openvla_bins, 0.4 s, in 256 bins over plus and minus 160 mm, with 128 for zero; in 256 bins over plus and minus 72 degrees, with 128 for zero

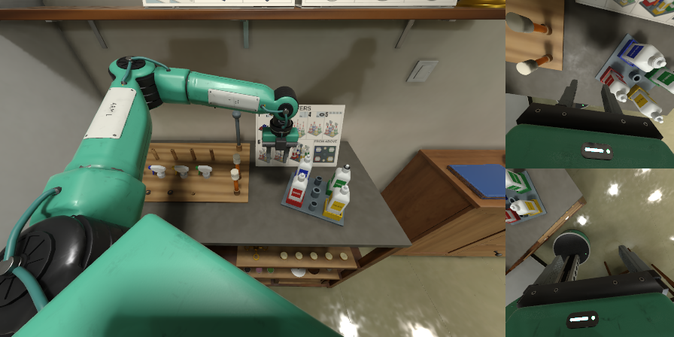R 513 72 200, 0 70 72, 87 35 -34, 110. L 86 -34 612, 0 69 72, 100 1 -1, 48. Base. Head 29 46. Camera 1488, 0 -70 -72

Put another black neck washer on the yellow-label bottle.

128 128 128 128 128 128 255 49 133 131 128 128 128 101 128 128 128 128 128
